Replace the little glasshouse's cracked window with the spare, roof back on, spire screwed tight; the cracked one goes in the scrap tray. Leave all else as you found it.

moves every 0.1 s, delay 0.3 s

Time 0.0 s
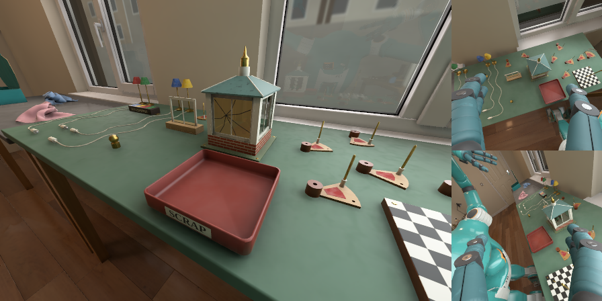C527 R556451271421536549561543566126t500425646i512574647m488574647e622484195 L461419318541578547566510426126t500575645i512426647m488426647e383426285 E538527

hold
B499502502
B496507508
B492514516
B488520524
B485526530
B482530535
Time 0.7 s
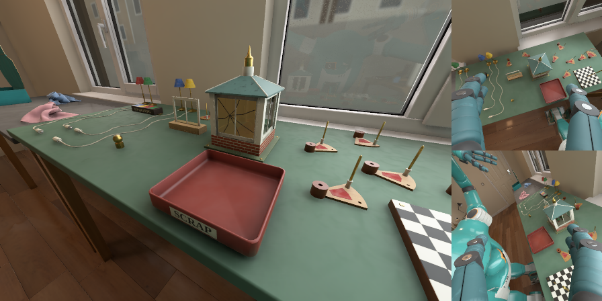C527 R556451271421536549561543566126t500425646i512574647m488574647e622484195 L462419318541578547566510426126t500575645i512426647m488426647e383425285 E538527

B481532538
B480532539
B480532539
B482530537
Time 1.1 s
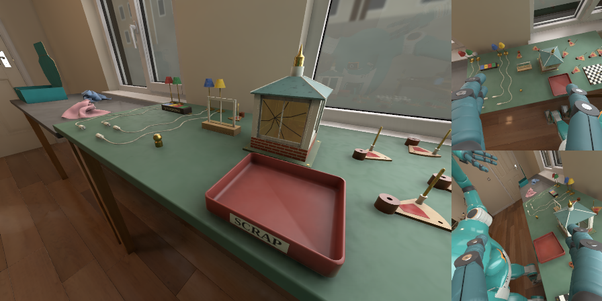C527 R556451271421536549561543566126t500425646i512574647m488574647e622484195 L461419318541578547566510426126t500575645i512426647m488426647e383425285 E538527

B484527532
B487522526
B491516519
B495510512
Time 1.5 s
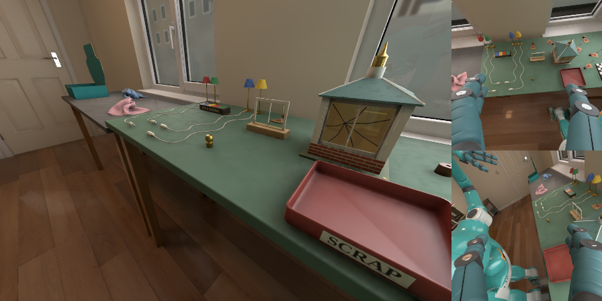C527 R556451271421537549561543566126t500425646i512574647m488574647e623484195 L461419318541578547566510426126t500575645i512426647m488426647e384426285 E538527

hold
hold
hold
hold
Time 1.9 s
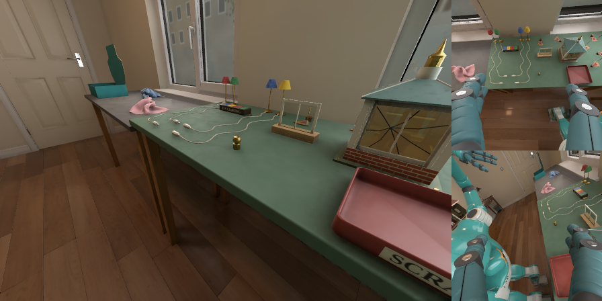C527 R556451271421537549561543566126t500425646i512574647m488574647e623484195 L461419318542578547566510426126t500575645i512426647m488426647e384426285 E538527

hold
hold
hold
hold
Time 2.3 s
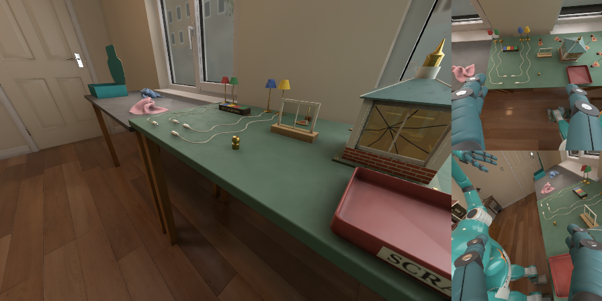C527 R556451271421536549561543566126t500425646i512574647m488574647e622484195 L461419318541578547566510426126t500575645i512426647m488426647e384426285 E538527

E488496
E461487
E429476
E404469
E399467
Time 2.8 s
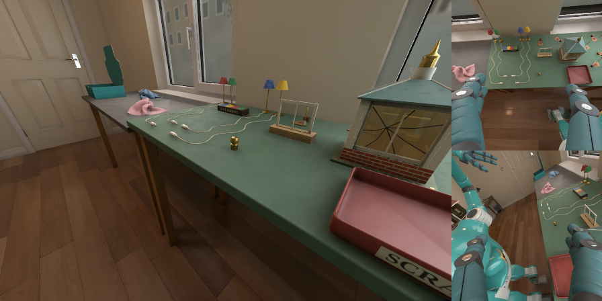C526 R554451274419536545558543569126t500425646i512574647m488574647e624484201 L457420316539578549570510429126t500575645i512426647m488426647e381426279 E535527

E415472
E446482
hold
hold
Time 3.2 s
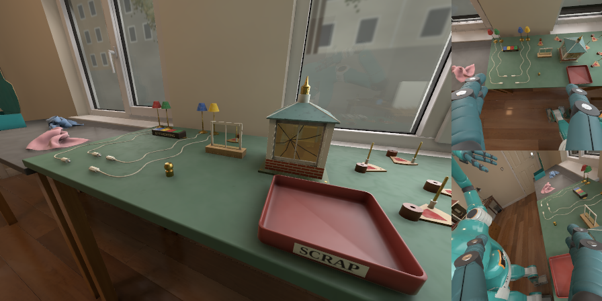C519 R530454290407536510526543586126t500425646i512574647m488574647e623488250 L425423291517578561592510462126t500575645i512426647m488426647e369429227 E512519

hold
hold
hold
hold
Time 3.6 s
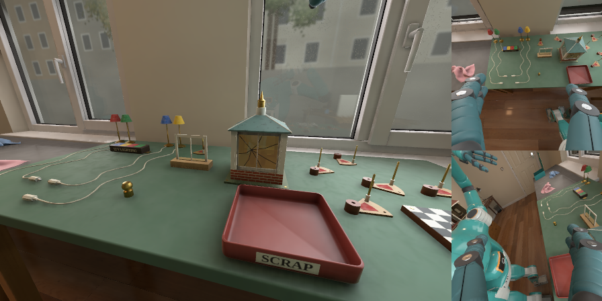C517 R524455292407536501518543589126t500425646i512574647m488574647e620489261 L419424283511578562595510471126t500575645i512426647m488426647e369430215 E507517

L503502502t500495500i500505500m500505500
L505503504t500488500i500512500m500512500
L504502503t500488500i500512500m500512500
Lt500490500i500511500m500511500
Lt500493500i500511500m500511500
Lt500495500i500511500m500511500
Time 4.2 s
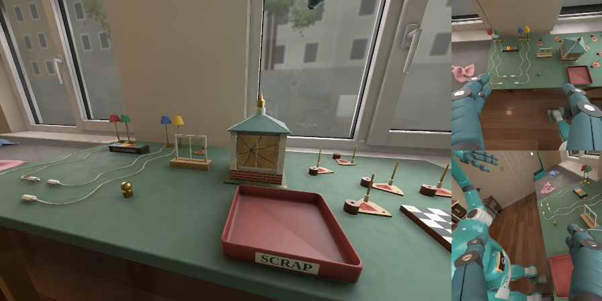C517 R524455292407536501518543589126t500425646i512574647m488574647e620489261 L420425284511578562595510471111t500565646i512437647m488437647e369430215 E507517

Lt500495500i500511500m500511500
Lt500494500i500511500m500511500
L500500501t500492500i500511500m500511500
L500499503500502499500t500492500i500511500m500511500
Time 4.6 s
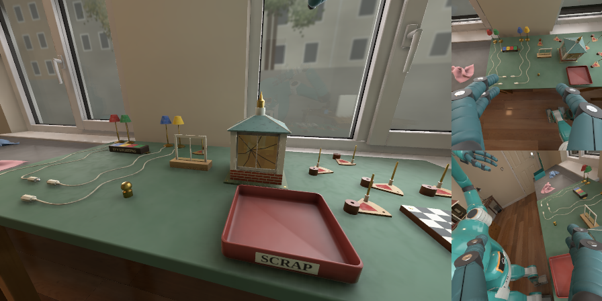C517 R524455292407536501518543589126t500425646i512574647m488574647e620489261 L420425284511578562595510471090t500557646i512449647m488449647e369430216 E507517

L500499507499504498500t500491500i500512500m500512500
L500499510499505498500t500491500i500512500m500512500
L501499514499506497500t500491500i500512500m500512500e496504519
L502498517498507497500t500491500i500513500m500513500e495505525
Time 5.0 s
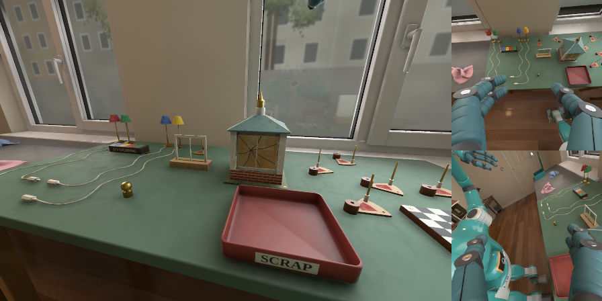C517 R524455292407536501518543589126t500425646i512574647m488574647e620489262 L421425286514578561594508468068t500548646i512463647m488463647e369430217 E507517

L502499521498509496500t500489500i500506500m500506500e496505528
L503500525498510496500t500488500i500506500m500506500e497506530
L505501528497512496500t500487500e499506534
L507503531497513496500t500495499i500506499m500506499e501506538
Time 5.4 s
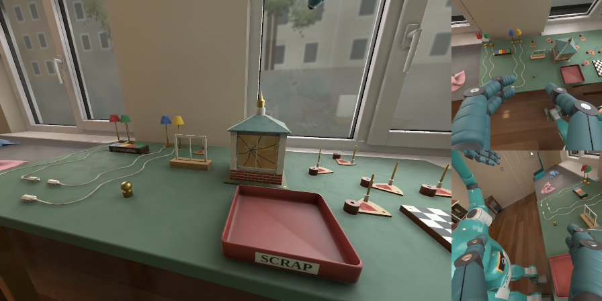C517 R524455292407536501518543589126t500425646i512574647m488574647e620489261 L421424293524579557591503458043t500536646i512476647m488476647e367432227 E507517

L510504535497513496500t500498499i500501499m500501499
L514506538497513497500t500496500
L518510540496514497500i500498500m500498500
L522512541496515498500t500496500e514506546
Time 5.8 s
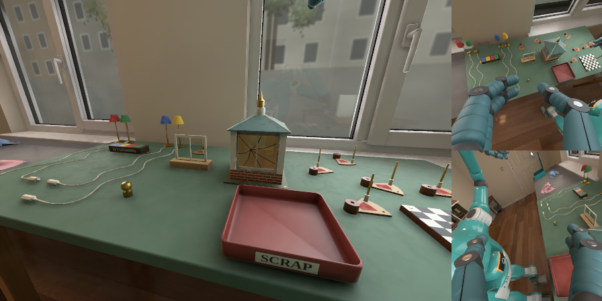C517 R524455292407536501518543589126t500425646i512574647m488574647e620489261 L425425306539579547581495441029t500527645i512481646m488481646e367435243 E507517

L527515542496516499500e519503546
L533517542497516500500e524503548
L538520541497516501500e528503546
L542523538496516502500e532502543
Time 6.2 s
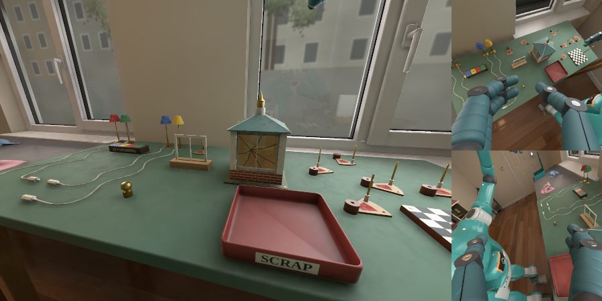C517 R524455292407536501518543589126t500425646i512574647m488574647e620489262 L435430323551580531565488425026t500522646i512479646m488479646e374437264 E507517

L547526535497516503500e537501543
L550527532498516504500e541501540
L552529527498516506500e544499535
L553530523499515507500e547498532
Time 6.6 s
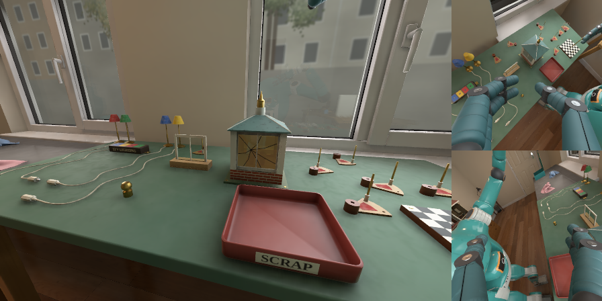C517 R524455292407536501518543589126t500425646i512574647m488574647e620489261 L453440339554583513545485412026t500522646i512479646m488479646e388438284 E507517

L553529518500515508500e549497527
L552531514500515509500e551497523
L550530510501514510500e551497518
L547527507502514510500e550497513
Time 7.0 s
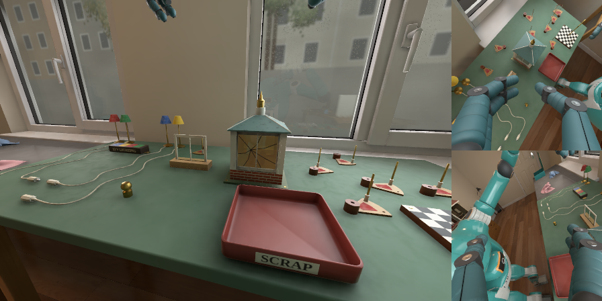C517 R524455292407536501518543589126t500425646i512574647m488574647e620488262 L476453349546589499524486404026t500522646i512479646m488479646e409437298 E507517

L544527504503514510500e549498510
L541524502504513510500e547498506
L537524500504512510500e544499503
L533519498504511510500e542498500
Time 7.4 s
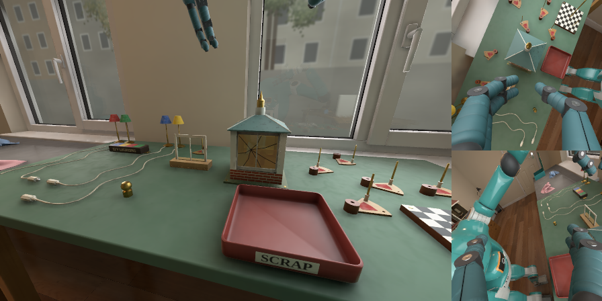C517 R524455292407536501518543589126t500425646i512574647m488574647e620488262 L496465352532595492504490401026t500522646i512479646m488479646e431436305 E507517

L529517498504510509500e539499498
L526514497504510509500e536499495
L522513497504509508500e531500495
L519509497504508507500e526500494
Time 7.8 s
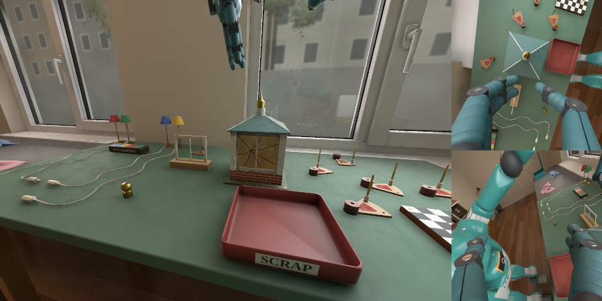C517 R524455292407536501518543589126t500425646i512574647m488574647e620489261 L510475352516599493488495401026t500522646i512479646m488479646e450436305 E507517

L516508498504506506500e523501495
L513506498503505505500e519499494
L510504498502504504500e515501495
L507503498502503503500e510500497
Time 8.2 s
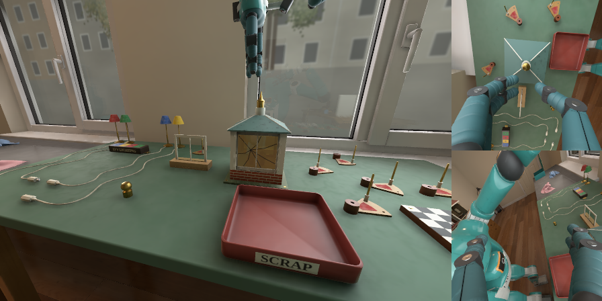C517 R524455292407536501518543589126t500425646i512574647m488574647e620489262 L518479351504600497477498403026t500522646i512479646m488479646e462436303 E507517

hold
L501500500500501500500
hold
hold
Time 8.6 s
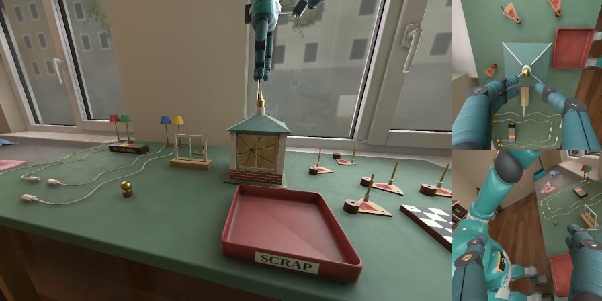C517 R524455292407536501518543589126t500425646i512574647m488574647e620489261 L522481350499600500472500404026t500522646i512479646m488479646e467436301 E507517

hold
L501509500501507500500
L501519500501516500500t500496500i500503500m500503500
L501527500500521500500t500495500i500504500m500504500
L501528500500523500500t500495500i500504500m500504500
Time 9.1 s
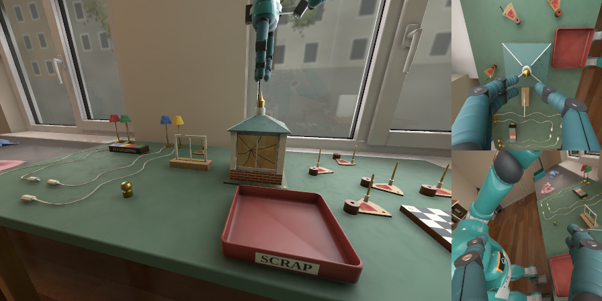C517 R524455292407536501518543589126t500425646i512574647m488574647e620489261 L522481350500600500471500404026t500522646i512479646m488479646e467436302 E507517

L501525500500520500500t500495500i500504500m500504500
L500518500500515500500t500495500i500504500m500504500
L500509500500508500500t500499500i500504500m500504500
L500504501500503500500t500500499i500504500m500504500
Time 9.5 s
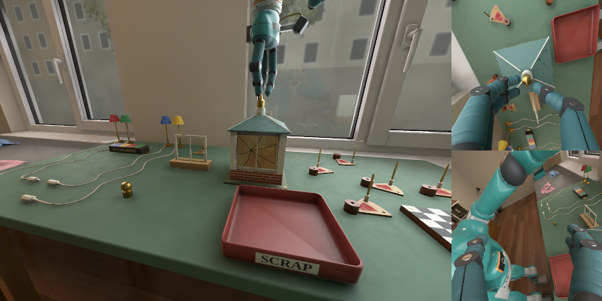C517 R524455292407536501518543589126t500425646i512574647m488574647e620489261 L522492350499600501443500418017t500517646i512483646m488483646e464442304 E507517

Li500504500m500504500
Li500504500m500504500
Li500504500m500504500
Lt500499500i500505500m500504500
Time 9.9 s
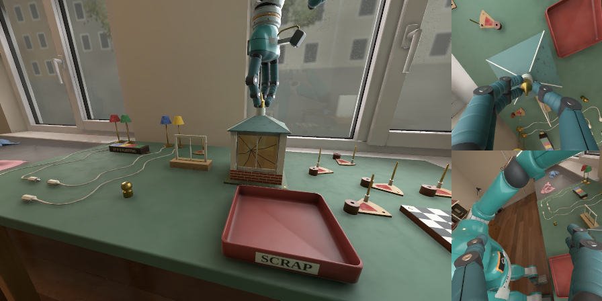C517 R524455292407536501518543589126t500425646i512574647m488574647e620489261 L522496350500600500434500425013t500517646i512487646m488487646e463443305 E507517

Li500501500m500505500
Lm500501500
Lt500491496i500507497m500506497
Lt500483492i500513494m500511494
Lt500482492i500514494m500513494
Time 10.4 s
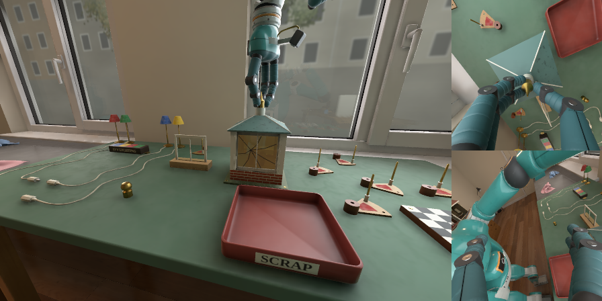C517 R524455292407536501518543589126t500425646i512574647m488574647e620489261 L522496350500600501434500425010t500518646i512490647m488492647e463443305 E507517

L500500500500497500500
L500499500500478499500m500511495
L500499500500455499500
L500499500501443500500
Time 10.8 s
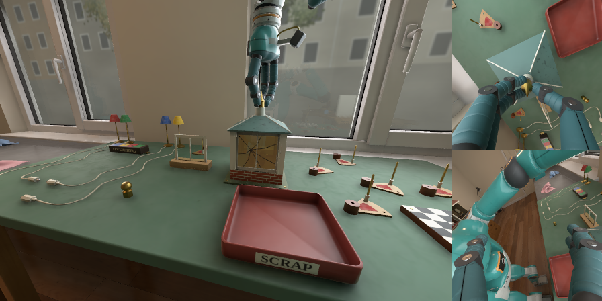C517 R524455292407536501518543589126t500425646i512574647m488574647e620489261 L522496350500600500439500421006t500516645i512492646m488493646e463443305 E507517

L501499500501441500500t500483492i500513494m500512494
L501499500500441499500t500480491i500515493m500514493
L501499500500440499500t500478489i500517492m500516492
L501499500500440500500t500477488i500518491m500517491e502494498
